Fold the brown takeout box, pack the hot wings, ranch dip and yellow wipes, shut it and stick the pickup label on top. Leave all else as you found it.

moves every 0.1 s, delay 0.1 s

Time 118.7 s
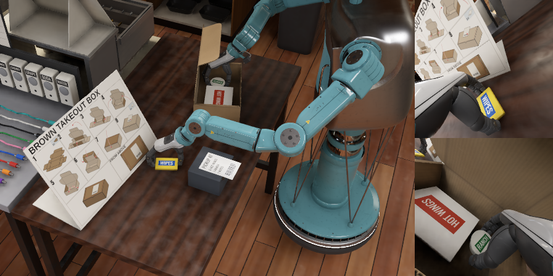C545 R516820643499599485400500506060t515508624i521582626m504583626e574770715 L473822540500600500600500499071t515494625i521408626m504408625e566772518

Ri500503500
Rt501501500
Li499508500
hold
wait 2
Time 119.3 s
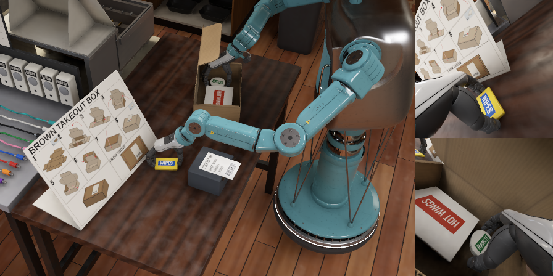C545 R516820643499599485400500506066t515506624i521588626m504587625e574770715 L473822540500600500600500499071t515494625i521409626m504408625e566772518

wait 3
R500480500 L500496500
R500461500 L500489500
R502450503 L500480500
R507450509500499500500t500497500i500503500m500503500e496475513 L500473500
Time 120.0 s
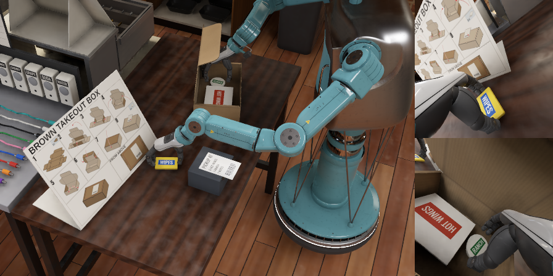C545 R516810643499599485400500506066t515506624i521588626m504587625e572765716 L473819540500600500600500499071t515494625i521409626m504409625e566771517

R516456522494492499500 L500459501
R524466537487485498500 L505448504e496480489
R522475553486484498500t500497500i500503500m500503500 L521451513500501500500
R513481563488486499500 L538463520
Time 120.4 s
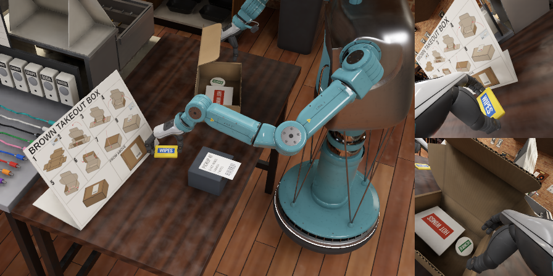C545 R524792655503597474400501492072t515503624i522590626m504590625e587754735 L475801541500600500600500499071t515494625i520409626m504409625e566765512

R501486566489489500500t500497500i500503500m500504500 L553481518
R489487564489491500500t500497500 L561494514500501499500
R471485548489490502500t500497500i500503500m500503500 L561500519
R456483528488488503500t500497500m500502500 L556501527500501499500
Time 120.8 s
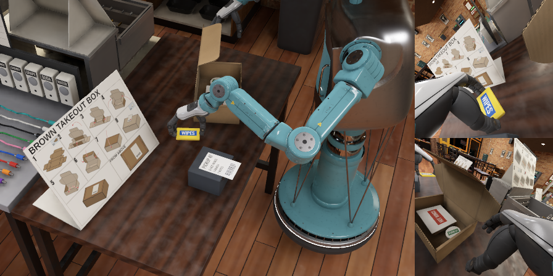C545 R523785681508591460403498477079t515500624i522594626m504594626e603748745 L498793549499600499600501497071t515494625i520409626m504409625e577765501

R449485513487487504500i500502500m500502500 L547502535501501499500
R448487506486487505500 L540502541501501499500
R450490488487486505500t500499500i500501500m500502500 L529501549500501499500e482513523
R453492464490484506500 L517501555500501499500
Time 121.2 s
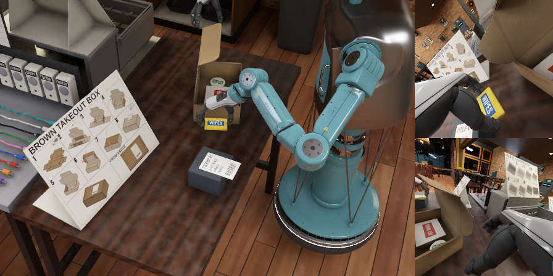C545 R502779686511582444410485460084t515497624i522596626m504596626e583754733 L517794564499600500600501496071t516494625i520409626m504409625e576770505

R466495461495487505500 L507500560500502499500
R485498479 L503500563
L500500565
L497503565501501500500
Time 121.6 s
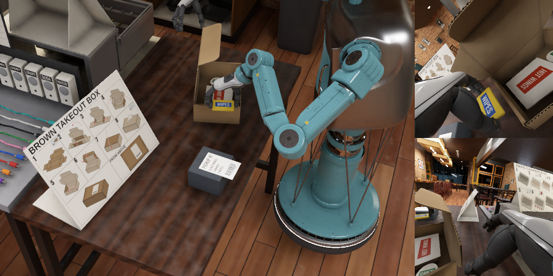C545 R490776673516579440417478448086t515496624i522597626m504597626e572754721 L520794590500600499600500494071t516494625i520409626m504409625e563776528

L494507563e480501555
L491509561
R500500500500500501500 L492507546500501500500
L496503521
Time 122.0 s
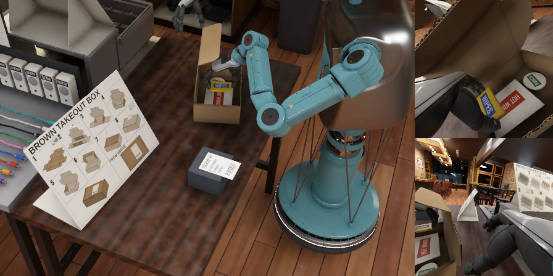C545 R490777674516579441417477448086t515496624i522597626m504597626e572754722 L518797616501600500600499493071t516494625i520409626m504409625e556776550

L499501503
hold
hold
hold
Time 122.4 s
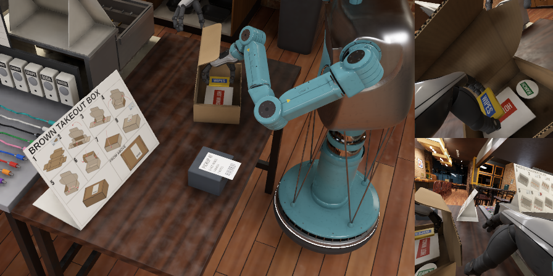C545 R490777674515579441418477448086t515496624i522597626m504597626e572754722 L517797619501600500600499493071t516494625i520409626m504409625e556776551

hold
hold
L500501500
hold
hold
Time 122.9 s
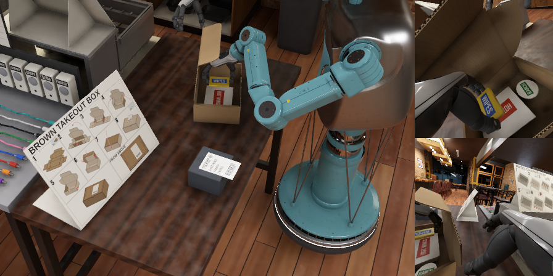C545 R490777674515579441418477448086t515496624i522597626m504597626e572754722 L517797619501600500600499493071t516494625i520409626m504409625e556776551

L499502500
L498510500
L496521500
L497530499
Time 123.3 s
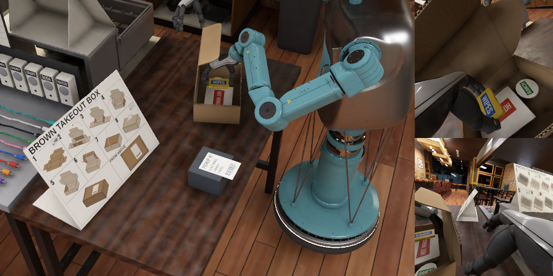C545 R490777674515579441418477448086t515496624i522597626m504597626e572754722 L516802619501600500600499493071t516494625i520409626m504409625e558777550

L499534500
L500528500
L500517500t499490500i500506501m500504500
L500508500t500497500i500502500m500501500
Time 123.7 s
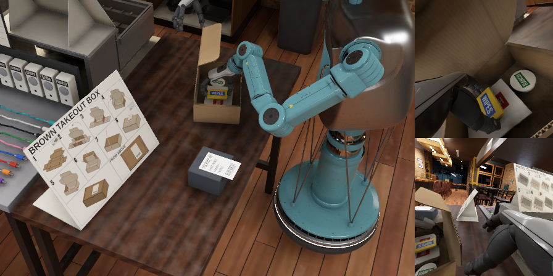C545 R490777674515579441418477448086t515496624i522597626m504597626e572754722 L516813619501600500600499493071t515494625i521409626m504409625e561782549

Lt500501500i500499500m500499500
Lt500501500i500499500m500499500
Lt500502500i500498500m500498500
Lt500502500i500498500m500497500
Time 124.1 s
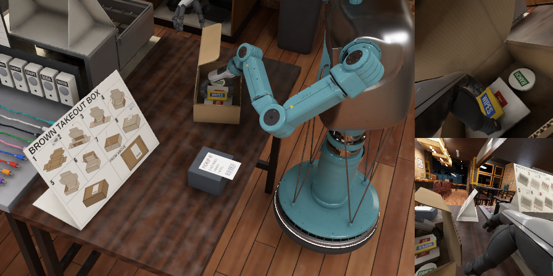C545 R490777674515579441418477448086t515496624i522597626m504597626e572754722 L516814619501600500600499493074t515496624i521407626m504407625e561782549

Lt500504500i500496500m500495500
Lt500503500i500498500
Lt500504500i500501500m500498500
Li500501500m500501500
hold
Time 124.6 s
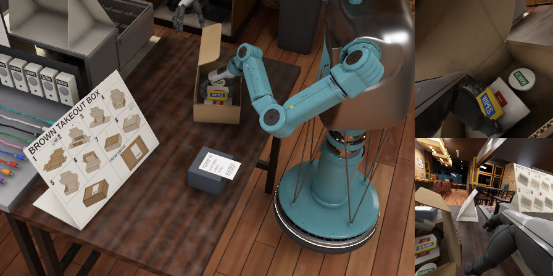C545 R490777674515579441418477448086t515496624i522597626m504597626e572754722 L516814619501600500600499493083t515502624i521405626m504403625e561782549

hold
L501480499e493491500
L502462497e488484500
L504457492502501500500
R500501500 L506463484505502499500
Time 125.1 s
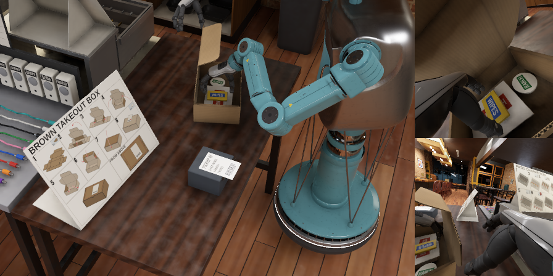C545 R490777674515579441418477448086t515496624i522597626m504597626e572754722 L517804618500600500600500492083t515502624i521405626m504404625e558778548

L508473465513507498500
L510482446521511497500t500501500i500499500
L509487434523511498500
L505488430520509498500e552488417
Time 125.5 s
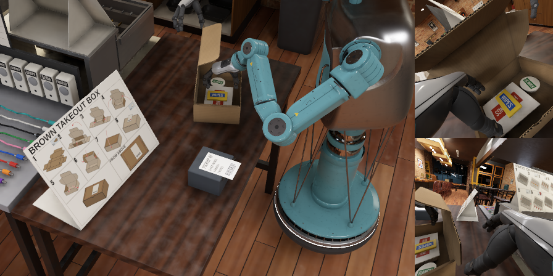C545 R490777674515579441417477448086t515496624i522597626m504597626e572754722 L520793602504597522598500481084t515502624i521404626m504404625e569779521

L498489430516508498500
L491489432515508499500
L484488441513507500500
L477487454512507500500
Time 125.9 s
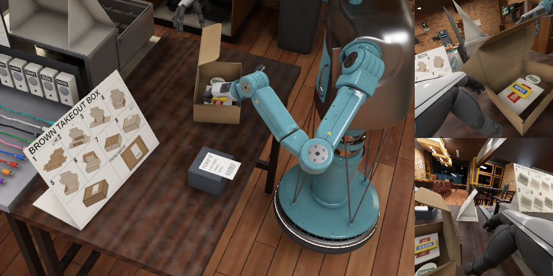C545 R490777674515579441418477448086t515496624i522597626m504597626e572754722 L519787573510589544595504470084t515503624i521404626m504404625e588768496

L463486472510509501500
L449484487508512503500
L444485500506516504500
L447487511505517505500
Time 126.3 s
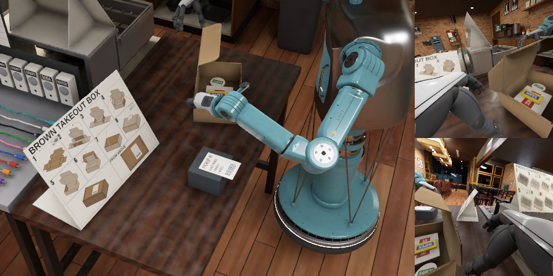C545 R490777674515579441417477448086t515496624i522597626m504597626e572754722 L501780563516583554589512456084t515503624i521404626m504404625e575768505

L455491531506517505500
L465494546505515505500
L481498535502509503500
L494500514500503502500
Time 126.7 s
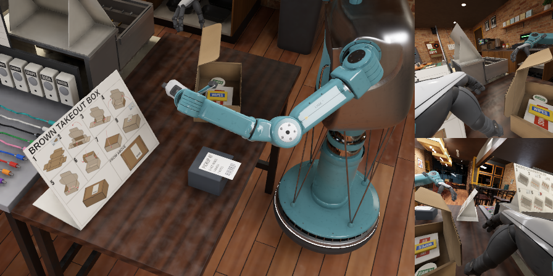C545 R490777674515579441417477448086t515496624i522597626m504597626e572754722 L484776577524579557575522438084t515503624i521404626m504404625e557763525

hold
hold
hold
hold
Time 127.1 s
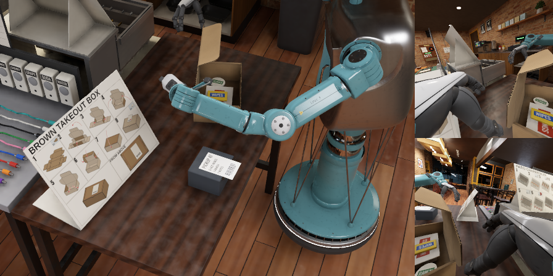C545 R490777674515579441418477448086t515496624i522597626m504597626e572754722 L484776578523579556575523437084t515503624i521404626m504404625e557763525

R501500493 L500500506
R501500487e499498500 L500500513
R501500486 L501500515
R500499488 L501500513
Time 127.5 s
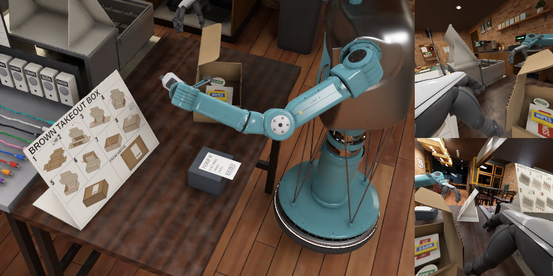C545 R490777670515579441418477448086t515496624i522597626m504597626e572754722 L484776582523579556575522437084t515503624i521404626m504404625e556764526

R500500489 L502500510
R502500491 L503500507
R506501494 L506501504
R509502496t504505502 L510501503t502496501
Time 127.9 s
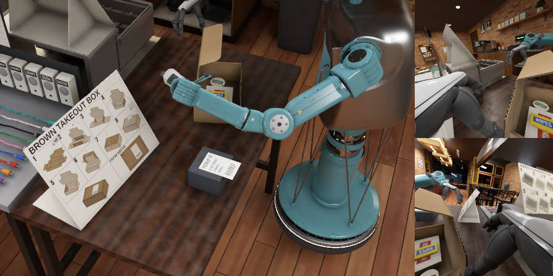C545 R491777667515579441418477448090t512492623i522597626m504597626e572754722 L485776585524580556574522437088t513507624i521404626m504404625e557765526

R512502495t505507502 L513502502t503495501
R515502494t505508502 L515502503t504493501
R516502491499500500500t506510502 L518501506
R516500488t507509503i499502500m500501500 L520500509t506493502i500498500m500498500
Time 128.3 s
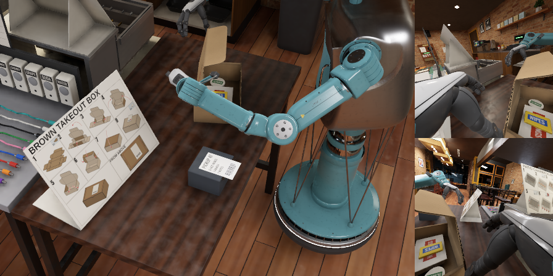C545 R497777665515580441418477448091t511491623i522597626m504597626e576756726 L490777586523580555574522437089t511507623i521404626m504404625e561768522

R514499485t507508502 L518499514t507493502
R511499482t508506503i500503500m500503500 L515498518t508495502i500497500m500497500
R507499479i500503500m500503500 L510499520t508496502i500497500m500497500
R503499478t505502501m500503500 L505500521t507497502
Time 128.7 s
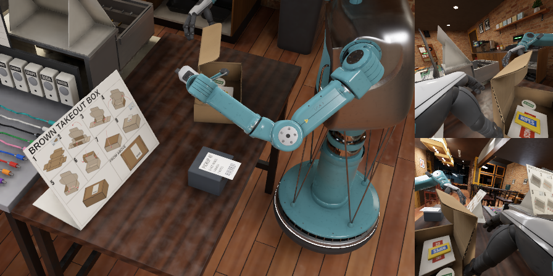C545 R502777659515579441418477448090t516495625i521600626m504599626e578757727 L498777592523580555574522437090t515506624i521401626m504401625e563771522

R500500478 L502499522t505498501m500498500
R499500478t500502500i500498500m500498500e493497494 L502499522t501497501i500503500m500501500
R500501481t498502500i500499500m500499500e494497495 L502501519t498495501i500503501m500502500
R501501486t497505501i500498501m500498500 L502501515t497491501i500504501m500504500
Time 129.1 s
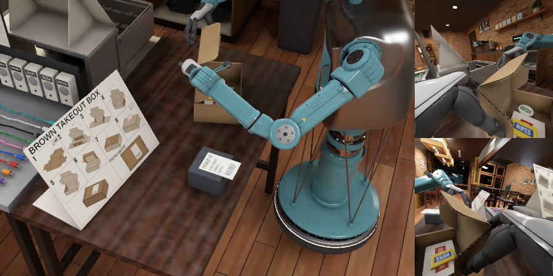C545 R502777650516579441418477448091t518494625i521600626m504600626e575756725 L499777601524580556574522437091t518506625i521401626m504400625e562772526

R501501492 L502502508t498494501i500502501m500502500
Rt499506501i500497501m500498500 Lt499495501
Lt499496500i500501500m500501500
hold
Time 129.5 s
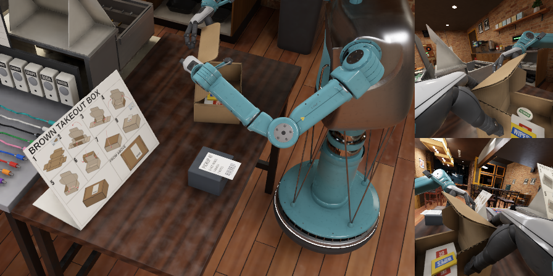C545 R502777647516579441418477448086t515497625i521598627m504599626e575757724 L499777604524579556575522437085t516502626i521403627m504403625e562773526

Rm500499500 Lt500497500
L499500501t500504499i500497498m500498500
Rt500503500 Lt500505499
Ri500499500 Lt500505499
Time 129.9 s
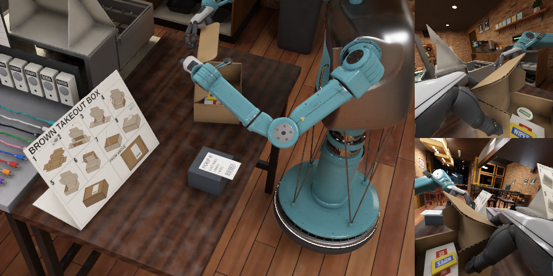C545 R502777647515579441418477448084t515499625i521597627m504598626e575757724 L499777604523579556575522437086t515503625i521403626m504402625e561773526

Rt500495499i500502499m500501500
Lt501501500
Rt501495499i500502499
Rt501498499 Lt502498500
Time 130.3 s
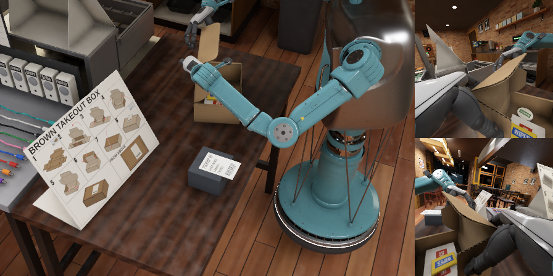C545 R502777647515579441418477448090t514494624i521599626m504598626e575757724 L499777604524579556575522437092t514508624i521401625m504401625e561773526

Lt502497501
Lt502496501
Rt502501501 Lt502496501
Rt502502501 Lt502495501
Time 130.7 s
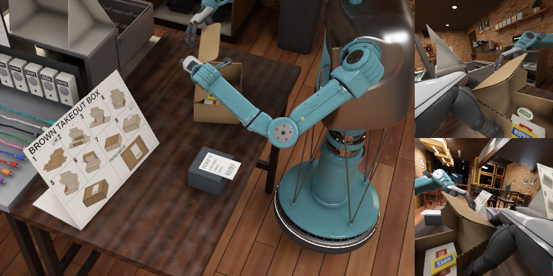C545 R502777647515579441418477448092t514492623i521599626m504598626e575757724 L499777604523579556575522437092t514508624i521401625m504401625e561773526

Rt502503501
Rt502504501 L500500500t502495501
hold
Rt502503501 Lt502496501
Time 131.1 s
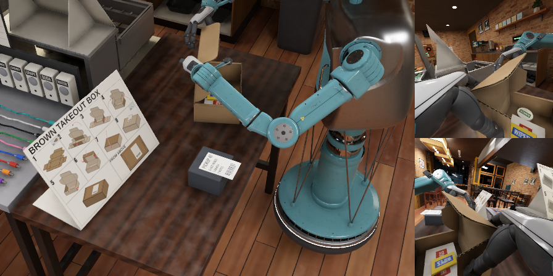C545 R502777647515579441418477448090t515493624i521599626m504598626e575757724 L499777604523579556575522437089t515505624i521401625m504401625e562773526

hold
Rt502503501
hold
hold
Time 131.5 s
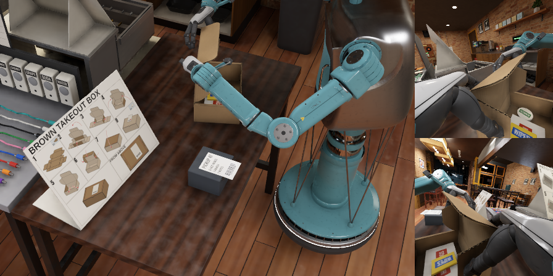C545 R502777647515579441418477448089t515494625i521599626m504598626e575757724 L499777604523579556575522437088t515504624i521401625m504401625e562773526

Rt502502500
Rt501500500i500499500m500498500 Lt501499500i500503500m500502500
R502501500t500502500m500499500 L502501500t500495501i500505501
R504502501t500506501i500497501m500498500 L504502499t500493501i500506501m500502500
R507504502500501500500i500497501 L506503498t500492501i500505501m500502500
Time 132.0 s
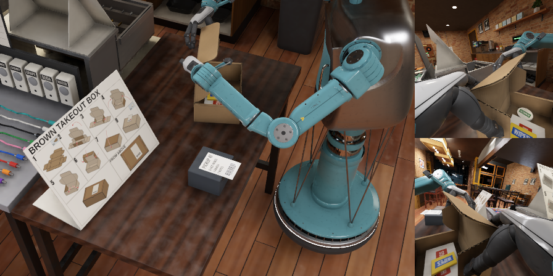C545 R503778647515579441418477448087t515495625i521598626m504597626e576757725 L500777604523579556575522437085t515503625i521405625m504403625e562773526

R509505501t500506501i500496500m500498500 L508505498
R513509501 L512509498m500502500
R516513501 L516513497t501496500i500501500m500502500
R517515502t501503500i500499500m500498500 L517515497i500502500
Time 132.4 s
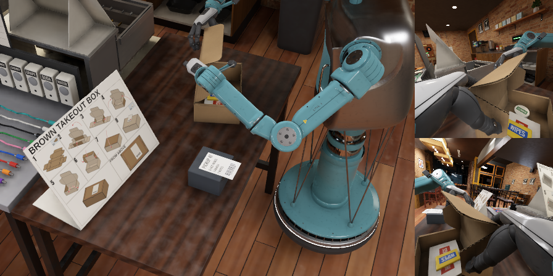C545 R507780648515579441417477448079t514500625i521593626m504596626e580758728 L504780602523579556575522437076t514498625i521409626m504405625e566776522

R516517502t501503500 L516517496t501497500m500502500
R514519502t501503500 L514519496t500497500i500503500m500502500
R513520503i500498500m500498500 L512521496i500504500m500502500
R510522504i500497500 L509522495m500502500
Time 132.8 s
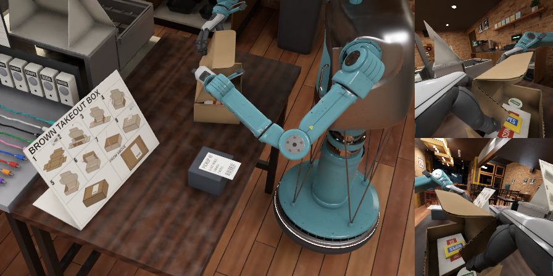C545 R514788648515579440417477449076t515503625i521594626m504594626e585762731 L511787601523579556575523437073t515495625i521409626m504407625e573780519

R508521505t500502500i500496500 L507523494500501499500t500497500i500505500
R505507508501502498500m500499500 L504516495t501497500i500505500
R503489511501505497500 L501508496t501497500i500505500m500502500
R501473510502507497500t501500500i500500501 Li499506500
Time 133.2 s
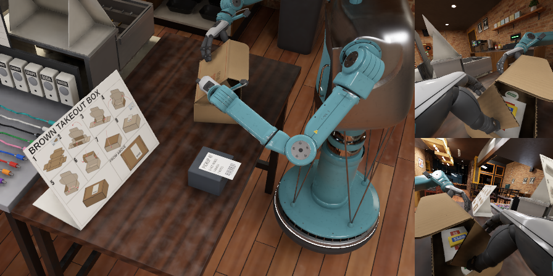C545 R517793652515579441416478450073t514504625i521591626m504592626e589762734 L513794599524579557574523437070t514494625i522409625m504408625e576783517

R501464506502508497500t500496500i500505500m500504500
R506452498504510495500t500494500i500506500m500505500e497469510 L501502499i499505500
R511443492506514494500t500496499i500502499m500502500
R513458488507514495500
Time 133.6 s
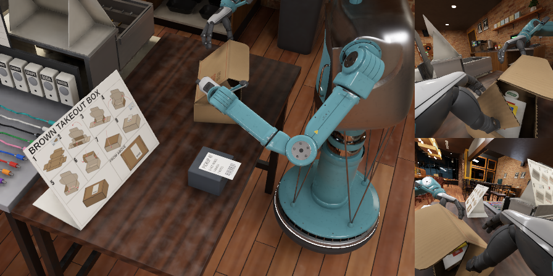C545 R519775653511581443409486462081t514500625i521596626m504596626e588749738 L513794598524579557574523437070t515493625i521409625m504409625e576783517

R512482484506511496500t501498499i500500499 Lt501500500i499504501m500501500
R510497481506509496500t501500500i500499500m501500500 Lt501502500i500503501
R509500479506508497500t501506501i500496501m500498500 Li500502501
R508501477505508498500t500502500i500497500m500499500 Li500502500m501500500
